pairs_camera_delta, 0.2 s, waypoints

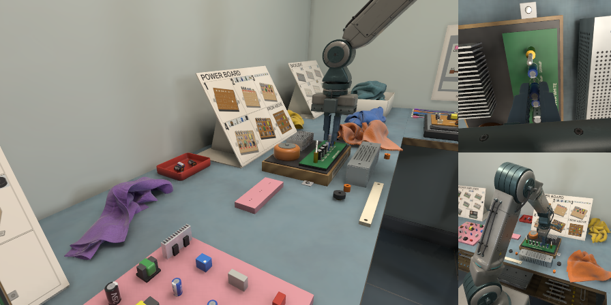R 294 -47 753, 3 94 35, 82 17 -55, 11. Base. Camera 1105, -4 -94 -35

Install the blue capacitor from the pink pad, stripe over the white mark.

position x=+0 y=+9 z=+4 rotation rx=+0.1 ry=+0.0 rz=+0.0 grip=-3 | base forward=+0 left=+0 turn_left=+0.0
